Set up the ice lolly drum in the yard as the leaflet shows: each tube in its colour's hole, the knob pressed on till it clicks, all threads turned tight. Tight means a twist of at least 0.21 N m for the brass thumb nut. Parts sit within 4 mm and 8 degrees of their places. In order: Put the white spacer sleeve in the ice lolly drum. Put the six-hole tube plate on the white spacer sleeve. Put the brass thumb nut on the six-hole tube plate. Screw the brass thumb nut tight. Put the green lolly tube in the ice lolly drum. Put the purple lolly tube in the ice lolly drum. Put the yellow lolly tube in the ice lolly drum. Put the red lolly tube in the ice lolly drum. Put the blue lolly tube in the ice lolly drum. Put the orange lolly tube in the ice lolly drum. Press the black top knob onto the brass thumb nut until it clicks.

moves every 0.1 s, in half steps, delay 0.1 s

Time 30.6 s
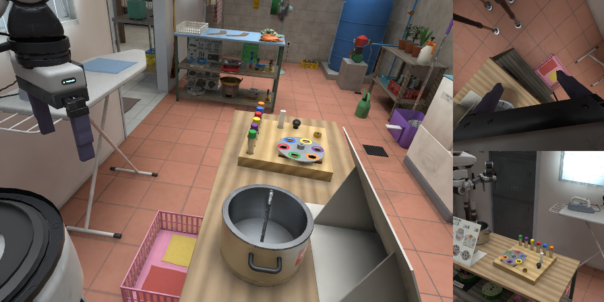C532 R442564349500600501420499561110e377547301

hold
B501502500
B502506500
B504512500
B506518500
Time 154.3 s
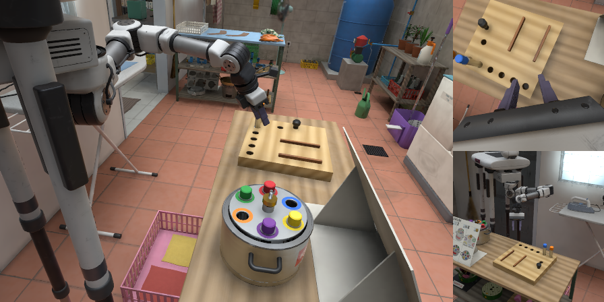C532 R537599460546586520541499409040e428547486

R503506610502480499500
R503504610502480499500
R503504610502478499500
R503504610501478498500
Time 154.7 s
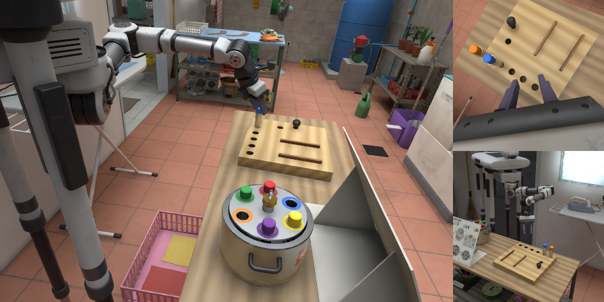C532 R539600483543586527554499416040e425549486

R503506608499478498500
R503512603500480500500
R506522592502482499500
R509532564502486499500
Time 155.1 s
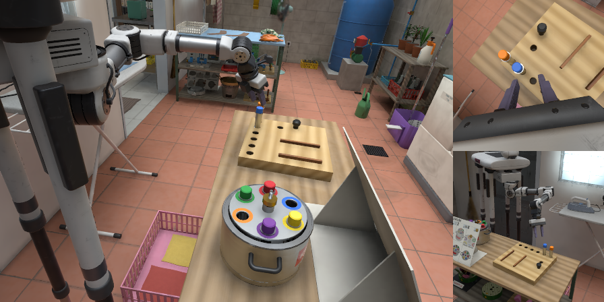C532 R540602506538586532566499425040e427551487

R508536533502490499500
R503524512
hold
R500500500
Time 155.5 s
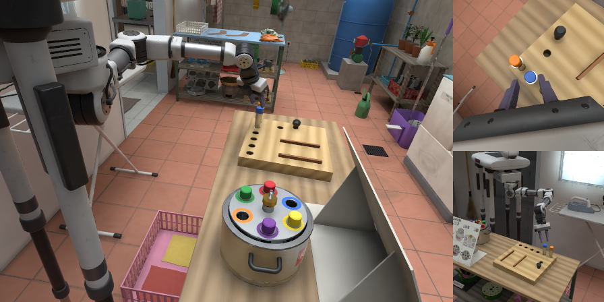C532 R541608515536586536572499430040e430555487

hold
R502502499
R511512503
R519526507
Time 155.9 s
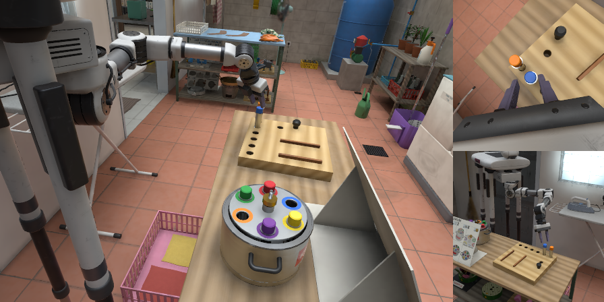C532 R541609515536586536572499430040e430555487

R517534508
R510532505
R505518503
hold
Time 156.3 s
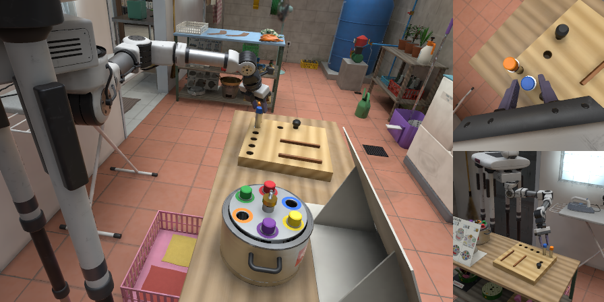C532 R545615516536586536572499430040e433558487

hold
R498500499500500500476
hold
R500500500
hold
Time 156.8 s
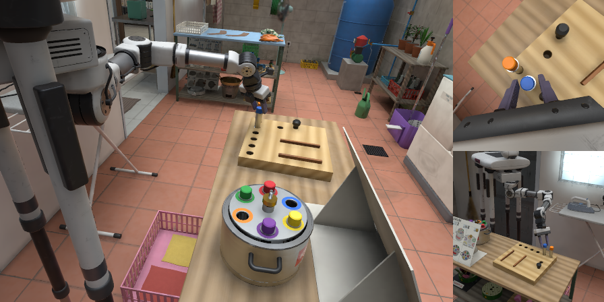C532 R544615516536586536572499430040e433559487

hold
hold
hold
hold
R500476500
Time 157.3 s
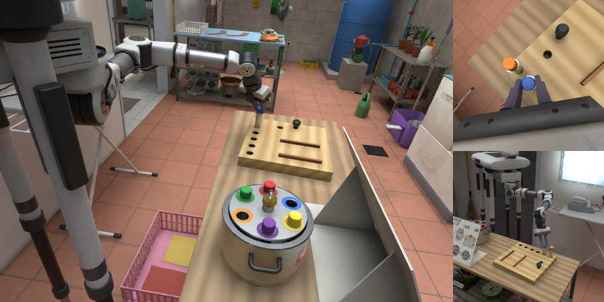C532 R545615516536586536572499430026e433559487

R500450500500502500500
R500420494500506500500
R501410481500512500500
R503422447500518500500
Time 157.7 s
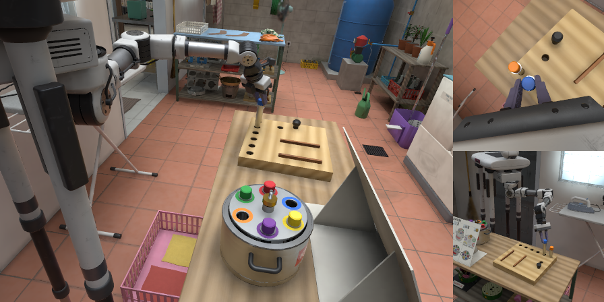C532 R545604516537586535570499428026e433554487

R503448412500520500500
R505470390500522500500
R504478388500522500500
R504484386498522501500
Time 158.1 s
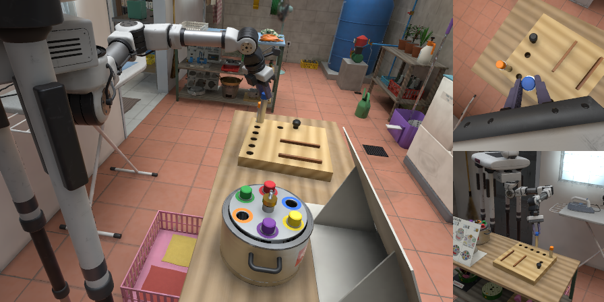C532 R545594497542586530558500419026e430548486

R504484386498520501500
R503484384500520500500
R503482384500522500500
R504484386500522500500
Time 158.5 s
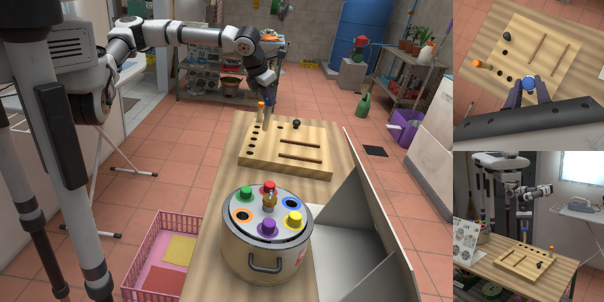C532 R545590474546586523546500411026e431544485

R504484386498522501500
R504482386498522501500
R504482386500522500500
R503482384500522500500
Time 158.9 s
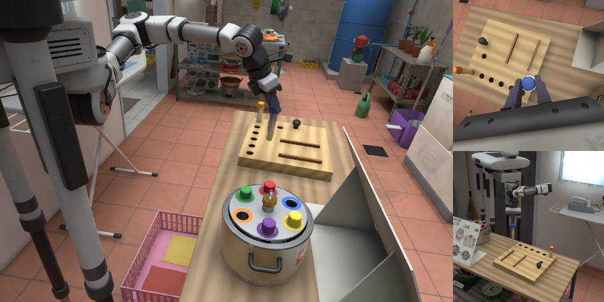C532 R545586450549586515531499405026e436541484

R503484384500520500500
R504482386500520500500
R504484386500522500500
R504482386498522501500
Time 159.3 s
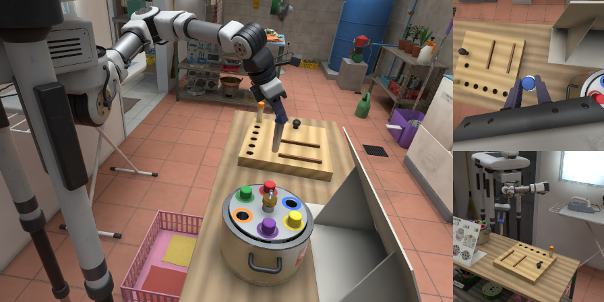C532 R545583426551586509517500401026e446537481

R501482385498522501500
R501482385500522500500
R501484385500522500500e576504469
R502482387500520500500e584520467
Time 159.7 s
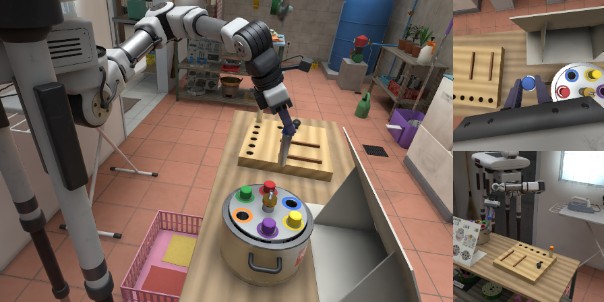C532 R545580403551586501501500400026e459533475

R503484389498520501500
R503488389500520500500
R503496397499520498500
R502518429499516498500
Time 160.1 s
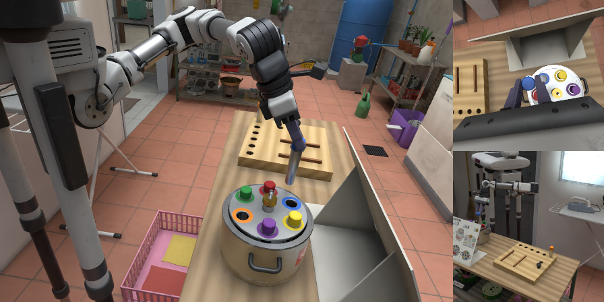C532 R545577380550586493487500401026e475533466

R500532465498512501500
R499526490
R499510498500502500500
hold
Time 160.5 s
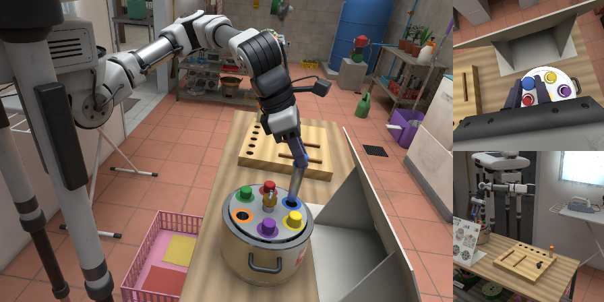C532 R545581372550586489480499402026e481535462

hold
R502510499
R501522498
R501538498
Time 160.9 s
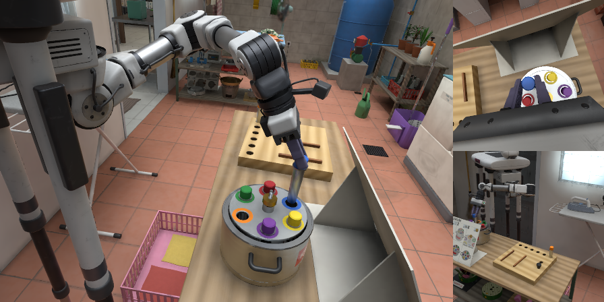C532 R546583372550586489480500402026e481535462

R502552499
R500566500
R500572500
R498568501
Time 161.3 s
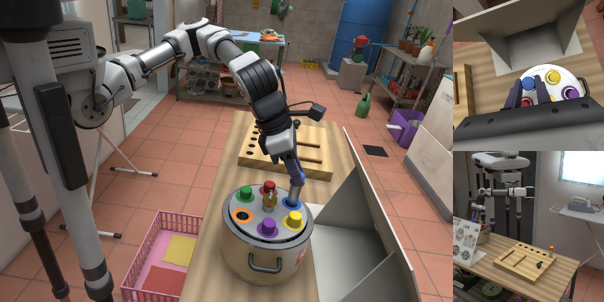C532 R546595372550586489480499402026e483539462

R500560500
R500546500
R500532500
R500516500
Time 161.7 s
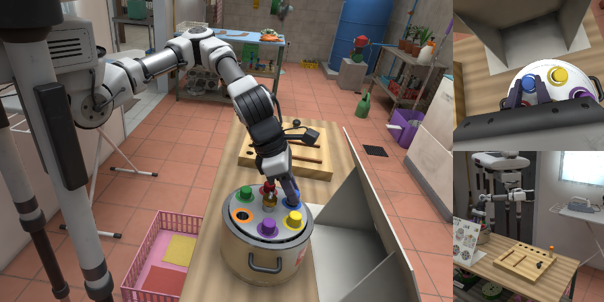C532 R546606372550586489479499402026e485545463

hold
hold
R500500500500500500514
hold
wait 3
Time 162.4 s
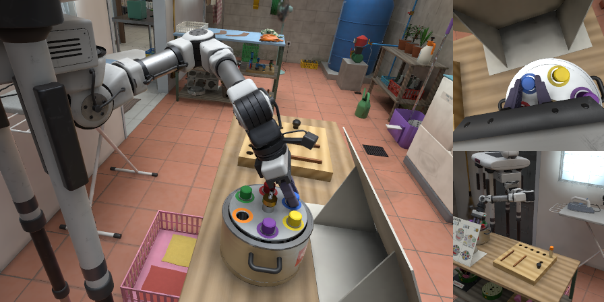C532 R546607372550586489479499402028e485546463

hold
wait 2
R496478501
R492456507500498500500
R492446529500490500500
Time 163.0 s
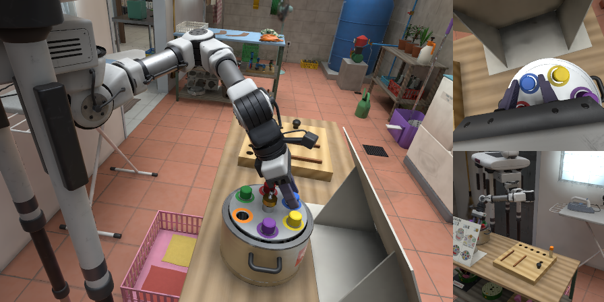C532 R545606372550586489479499402040e485546463

R494452558501484502500
R498470586499480502500
R499492602499480502500
R497504611499480502500
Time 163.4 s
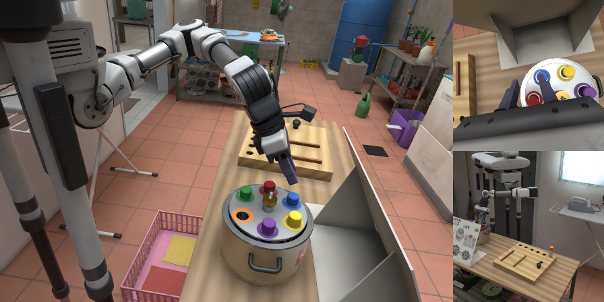C532 R544596382550586493489499401040e477541468

R497506611501480502500
R497504611501480502500
R497504609499480502500
R497506611499478502500
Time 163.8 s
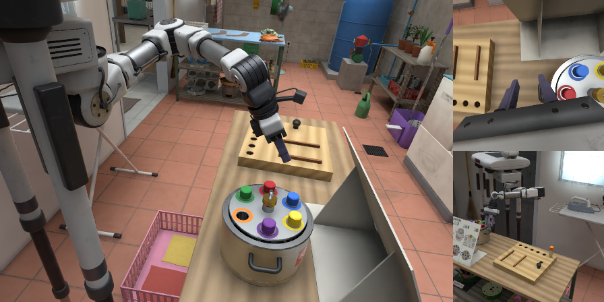C532 R544597405549587500503498400040e461543478

R499506611501478502500
R499506611501480504500
R497504609499480504500
R497504609499480502500
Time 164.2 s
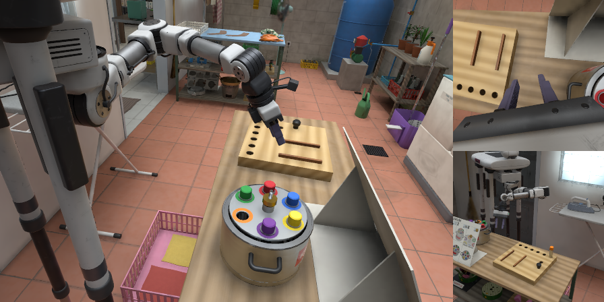C532 R544598428547588507518498402040e448545483

R497504609501480502500
R497504611501480502500
R497504611501480502500
R496506612501480502500
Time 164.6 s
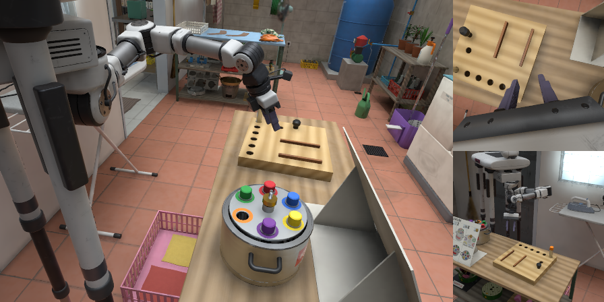C532 R544599451544589513532498405040e438547485

R495506610501480502500
R497504609499478502500
R497504609499478502500
R497504609501480502500
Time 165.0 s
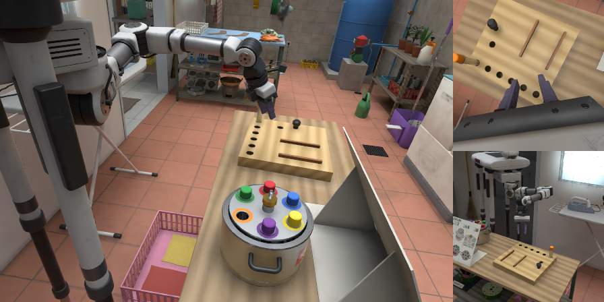C532 R544600474540590518546498411040e433549486

R497504609501480502500
R497504609501480502500
R497504609501480502500
R497504609501480502500
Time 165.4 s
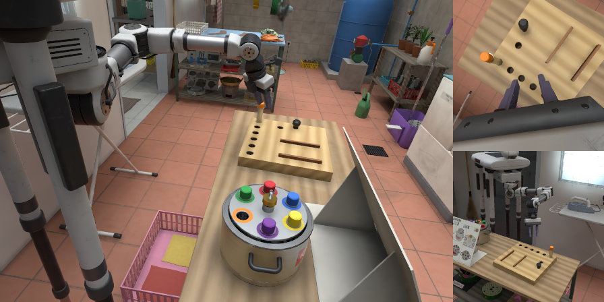C532 R544601497536590524558498419040e433550486

R497506609501480502500
R497512603501480502500
R500520592500482500500
R502530564500486500500
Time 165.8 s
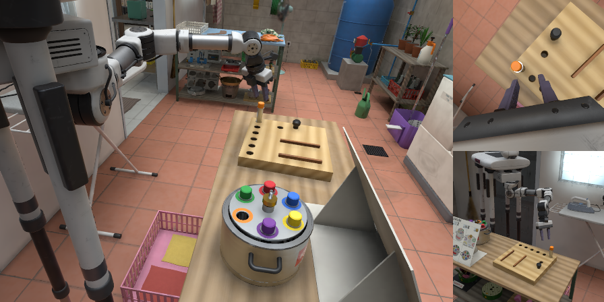C532 R544603519530591528569499428040e437552486

R504536534500492500500
R503526512
R503510503502498499500
hold
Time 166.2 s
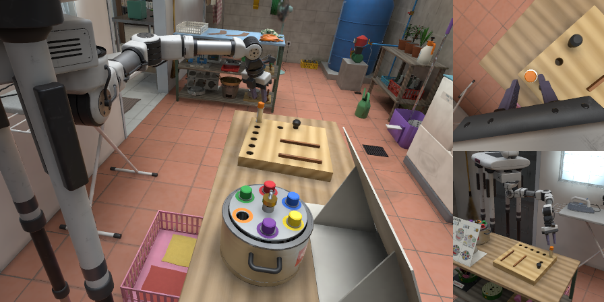C532 R544609529528591529574499433040e441556486

hold
R509512503
R516526506
R516534506
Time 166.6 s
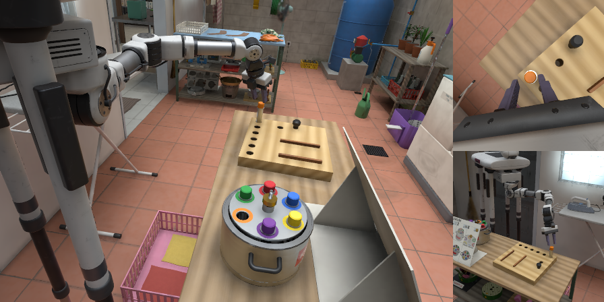C532 R545609529528591530574499433040e442556486

R509532503
R502518501
R500506500
hold
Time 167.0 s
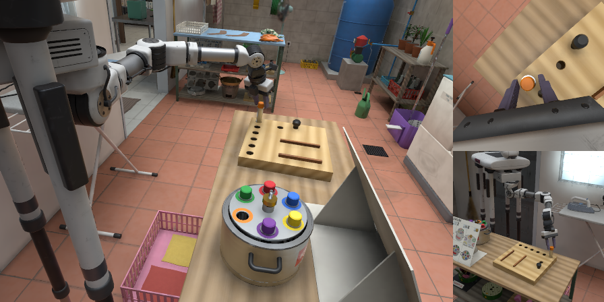C532 R547615530528591530574499433040e445559485

R500500500500500500476
hold
hold
hold
hold
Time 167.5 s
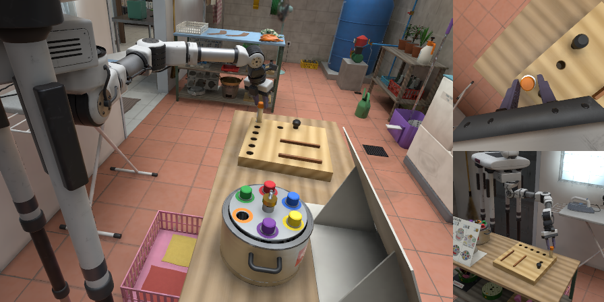C532 R547615530528591530574499433029e444559486

hold
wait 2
R500476500
R500450500
R499422496500504500500
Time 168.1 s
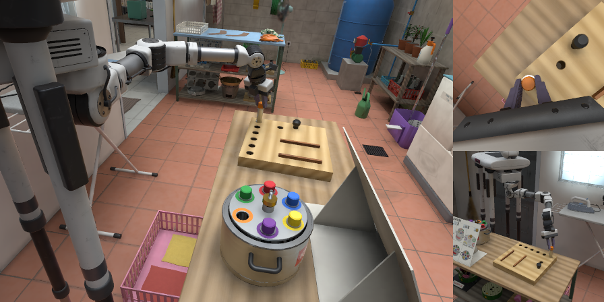C532 R547614530528591530574499433026e444558485

R497412484500508500500
R494426452500514500500
R488450418500518500500
R485470398500518500500
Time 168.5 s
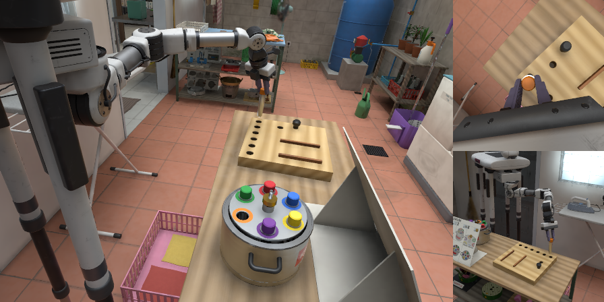C532 R547598526530591529571499429026e442550485

R483480392498516501500
R483486392498516501500e467490501
R482488391498516501500
R482488391500518500500
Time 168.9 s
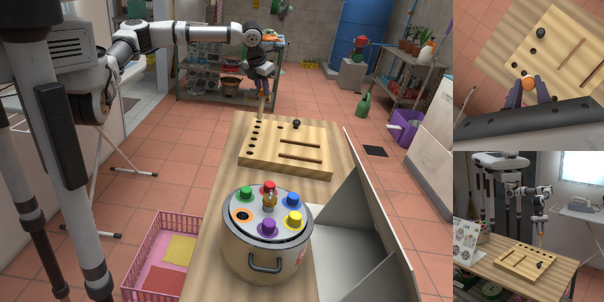C532 R543593504533591525562499421026e433546485

R484488390501518502500
R482488391499516502500
R484488390498516501500
R482486391498518501500
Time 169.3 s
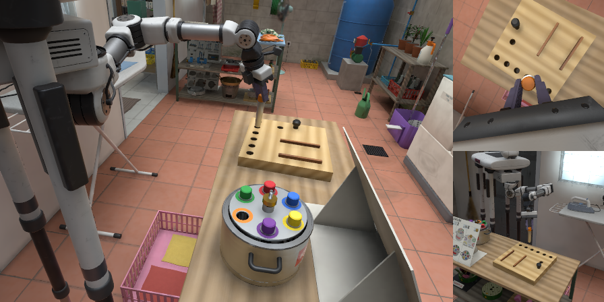C532 R539590482535591521552500414026e429543485

R482486391500518500500
R482488391500516500500
R484488390498516501500
R484486390498516501500
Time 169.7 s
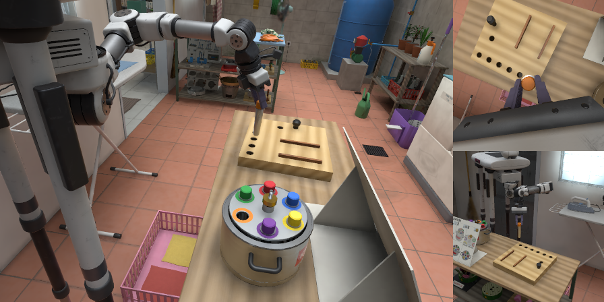C532 R534588459538591517541500409026e429539484

R482486391500518500500
R482486391500518500500e532488495
R482486391498516501500
R483486392498516501500
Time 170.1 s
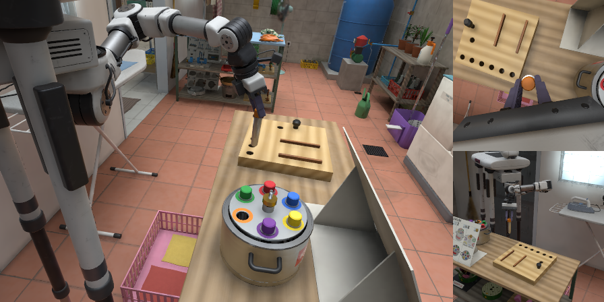C532 R530585436539591512530500404026e434536483

R483486392500516500500
R483486392500518500500e563494486
R482486391500518500500e577510486
R482488391498516501500e579502477
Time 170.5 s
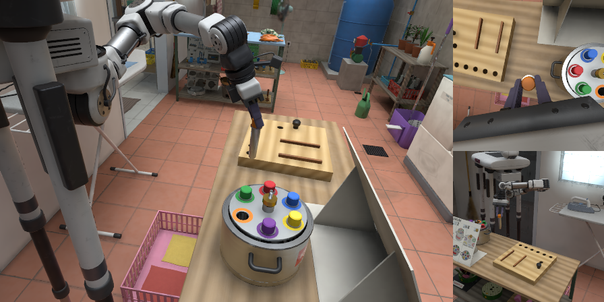C532 R526582414541591508518500402026e445532480

R483486392498516501500e576486467
R482486391500518500500e589500463
R482486391500518500500e593500456
R483488392500516500500e597504446
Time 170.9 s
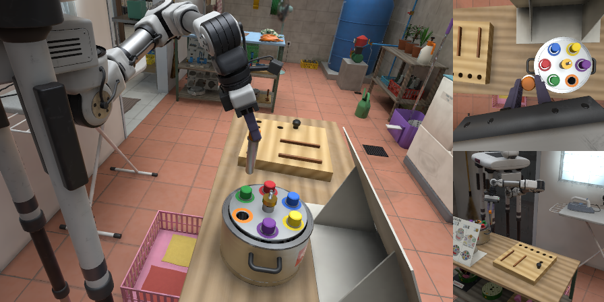C532 R522579392541591502506500400026e462532473

R483486394500516500500e594504439
R481492395498516501500e585498433
R484506396494516500500e567494438
R491524428492512500500
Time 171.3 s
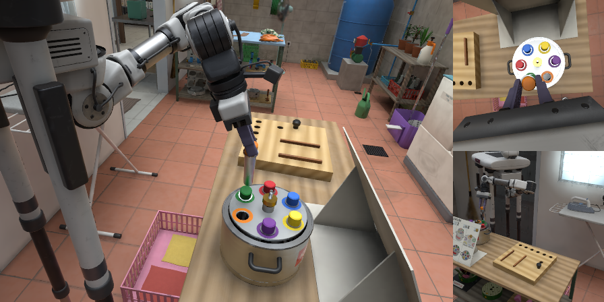C532 R518576371541591500495503400029e481530460

R497534468494508502500
R498526492496504501500
hold
hold
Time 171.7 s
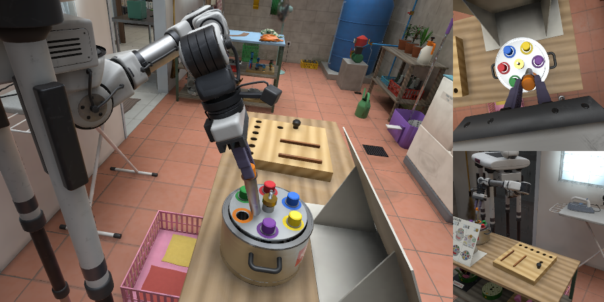C532 R517582361540591495489500401026e488531454

hold
R498494501499500496500
R498488501500500494500
R496488499500500492500
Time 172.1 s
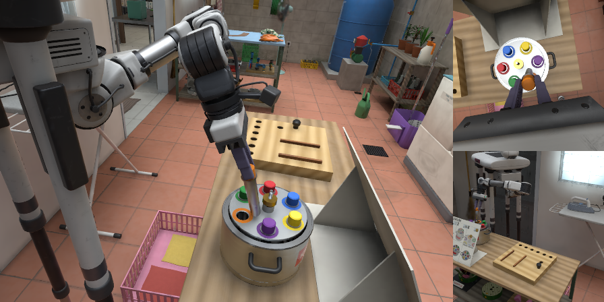C532 R516582361541591494488499401026e487532455

R496494499498500494500
R498498499499500496500
hold
hold
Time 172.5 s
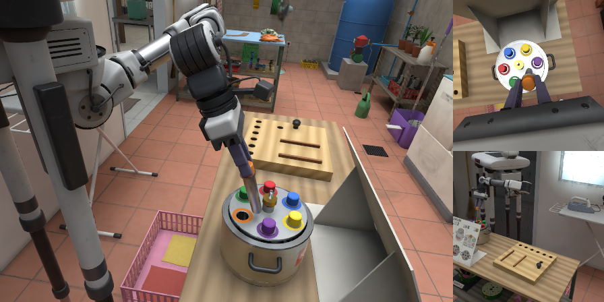C532 R516580361545589493488499401026e486530455

R498496501500500506500
R498492501500500513500
R500496500501500518500
R504502501503500524500
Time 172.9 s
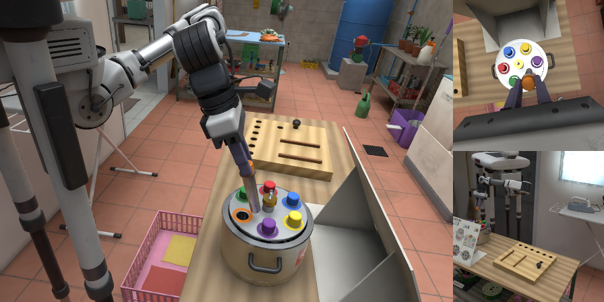C532 R515579361541591494488498401026e487531455

R504508501502500527500
R504508499502502527500
R502508499502502522500
R500508500501500516500
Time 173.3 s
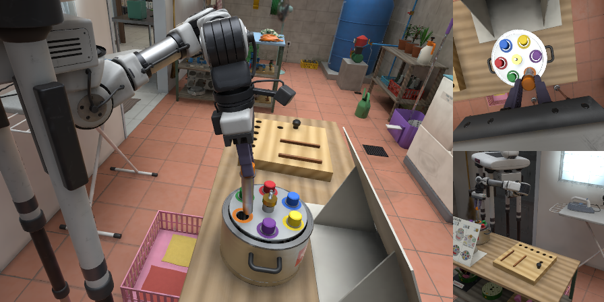C532 R516580361524597495488498401026e490533453

R500506500
R501502502501500502500
hold
hold
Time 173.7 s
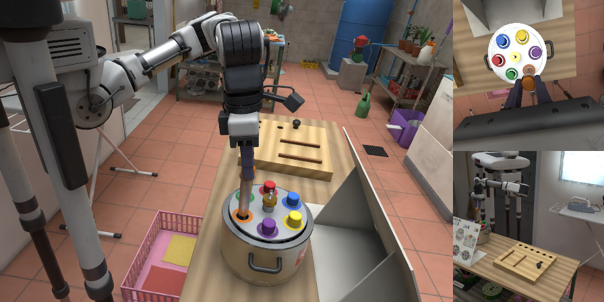C532 R516582361517598496488498401026e491534452

R500510500
R500524500
R500540500
R500552500
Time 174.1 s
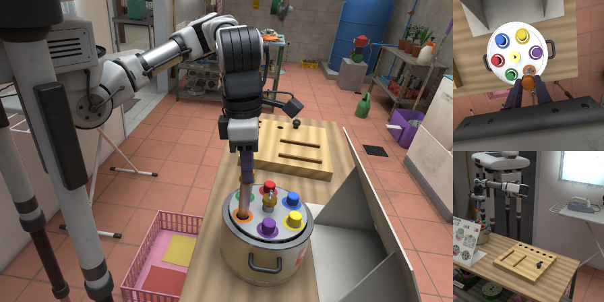C532 R516585361517598496488498401026e491535452

R500566500
R500572500e511538503
R502568499
R501560498
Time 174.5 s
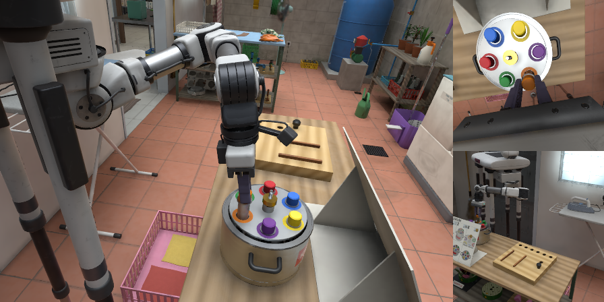C532 R516598361517598496488498401026e493540453

R500544500
R500530500
R500516500
hold
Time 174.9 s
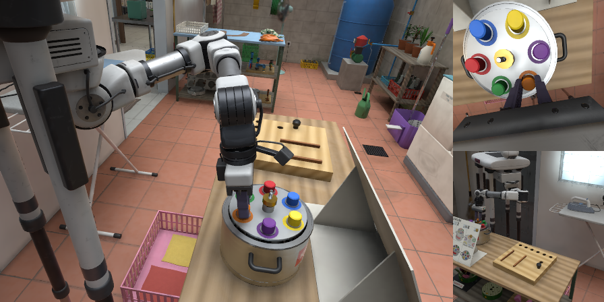C532 R516607361517598496488498401026e494545453

hold
R500502500501500502514
hold
hold
hold
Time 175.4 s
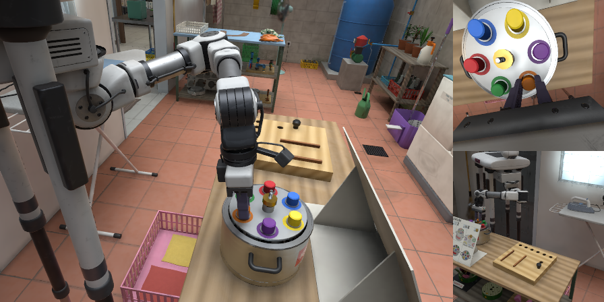C532 R516607361516599496488498401026e494545453

R500500500
hold
hold
hold
R498476501
